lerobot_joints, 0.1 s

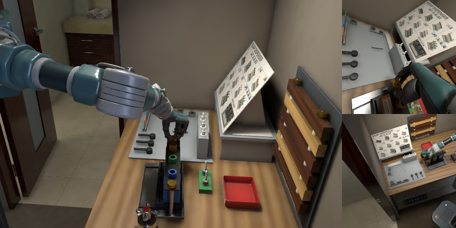R joints 86 49 -114 104 42 -41 65, 563 -139 143, 1 -1 -100, 96 29 0, 19, tips 15 31 124, 24 66 126, 6 64 125, -10 43 56, -22 42 51. Torso joints 856. Base. Camera 125 -987 750, 40 79 -47, 90 -44 2
{"j1.pos": 86.0, "j2.pos": 49.3, "j3.pos": -114.4, "j4.pos": 104.4, "j5.pos": 42.0, "j6.pos": -41.4, "j7.pos": 64.8, "grip.pos": 20, "thumb_x.pos": 14.8, "thumb_y.pos": 30.8, "thumb_z.pos": 123.8, "index_x.pos": 23.7, "index_y.pos": 65.8, "index_z.pos": 125.5, "middle_x.pos": 5.7, "middle_y.pos": 63.8, "middle_z.pos": 125.1, "ring_x.pos": -10.0, "ring_y.pos": 43.1, "ring_z.pos": 55.9, "little_x.pos": -21.8, "little_y.pos": 41.5, "little_z.pos": 50.9, "t1.pos": 856.1, "forward.pos": 0.0, "left.pos": 0.0, "turn_left.pos": 0.0}

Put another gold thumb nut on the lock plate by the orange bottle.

{"j1.pos": 81.6, "j2.pos": 44.4, "j3.pos": -109.0, "j4.pos": 105.6, "j5.pos": 36.4, "j6.pos": -63.1, "j7.pos": 90.5, "grip.pos": 4, "thumb_x.pos": 17.1, "thumb_y.pos": 50.8, "thumb_z.pos": 116.8, "index_x.pos": 21.9, "index_y.pos": 52.6, "index_z.pos": 121.5, "middle_x.pos": 5.7, "middle_y.pos": 53.7, "middle_z.pos": 120.9, "ring_x.pos": -10.2, "ring_y.pos": 43.3, "ring_z.pos": 55.7, "little_x.pos": -21.4, "little_y.pos": 41.5, "little_z.pos": 50.8, "t1.pos": 856.6, "forward.pos": 0.0, "left.pos": 0.0, "turn_left.pos": 0.0}
